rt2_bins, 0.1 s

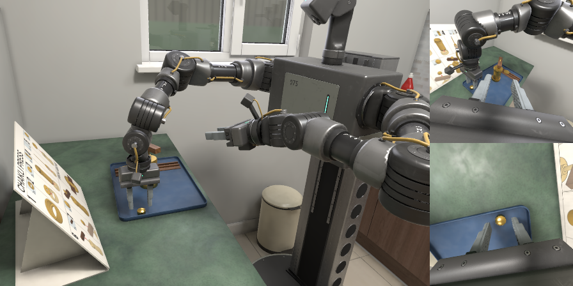R 629 -134 42, 1 0 -100, 99 -15 1, 44. L 443 -23 280, 35 -89 -30, -93 -36 0, 44. Camera 867 647 577, -49 -78 -38, -86 51 5

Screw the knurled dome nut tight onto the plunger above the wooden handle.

0 128 128 126 128 129 128 152 128 128 128 128 128 128 154
